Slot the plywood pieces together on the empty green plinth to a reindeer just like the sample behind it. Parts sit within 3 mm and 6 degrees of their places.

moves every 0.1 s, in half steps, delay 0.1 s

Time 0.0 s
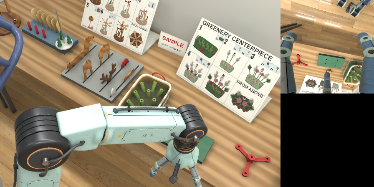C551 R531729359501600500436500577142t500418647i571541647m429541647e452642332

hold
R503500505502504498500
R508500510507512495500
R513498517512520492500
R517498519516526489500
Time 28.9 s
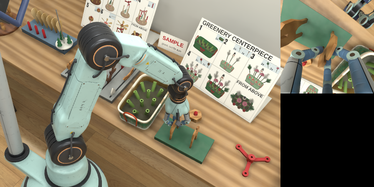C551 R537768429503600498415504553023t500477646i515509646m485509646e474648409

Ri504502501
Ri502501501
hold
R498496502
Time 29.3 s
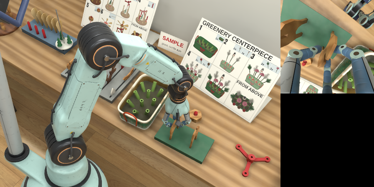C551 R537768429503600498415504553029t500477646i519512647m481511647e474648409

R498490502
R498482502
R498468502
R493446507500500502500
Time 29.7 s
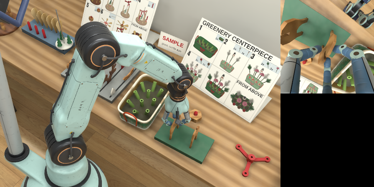C551 R537764430503600498415504552029t500477646i519512647m481511647e471647407

R480430519
R451438548
R422456571
R410470583
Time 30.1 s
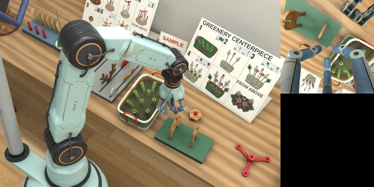C551 R524750442503600497415504553029t500477646i519512647m481511647e460643405

R409480587
R407488587
R407494589
R404496590502502502500
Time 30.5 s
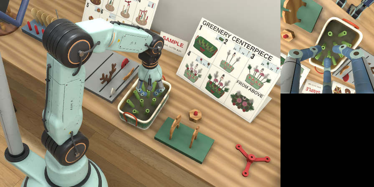C551 R504748461503600497415504553029t500477646i519512647m481511647e454641404

R405498588
R402500590
R404502590504500503500
R404506590503500505500
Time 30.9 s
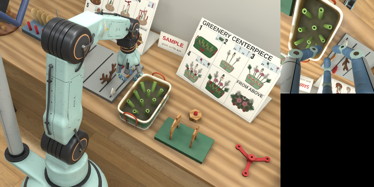C551 R485748477503600498415504553029t500477646i519512647m481511647e453643409

R406506591
R404508590
R404508590504502503500
R404510590
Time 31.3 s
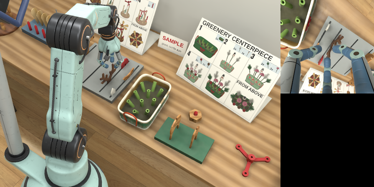C551 R465749496502600498416502554029t500477646i519512647m481511647e452646421

R404512592
R406514591
R404514590
R404516590
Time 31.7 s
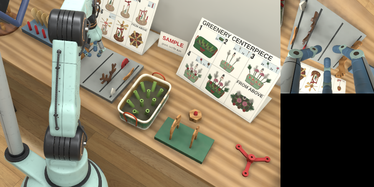C551 R441751518501600499416502554029t500477646i519512647m481511647e446654436

R407520589
R419520577504500503500
R434520563
R456520543
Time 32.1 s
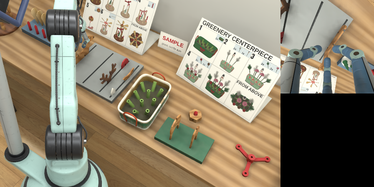C551 R425755533501600499416501554029t500477646i519512647m481511647e439665450

R475518524
R490510510
hold
hold
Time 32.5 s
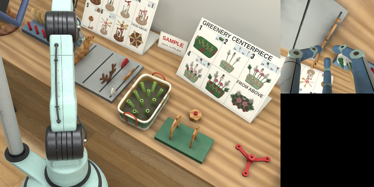C551 R423757535500600500416500554029t500477646i519512647m481511647e437668453

R500502500
R500510500
R500520500
R500538500
R498554502
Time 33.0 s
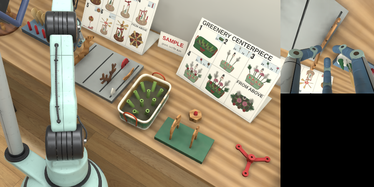C551 R423761535500600500416500554029t500477646i519512647m481511647e437670454

R500566500
R500568500
R500564500
R500560500
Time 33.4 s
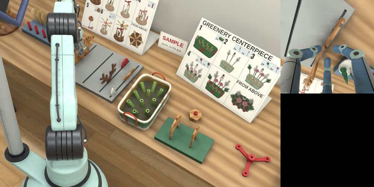C551 R423775535500600500416500554029t500477646i519512647m481511647e436675458

R500546500
R500528500
R500514498
hold
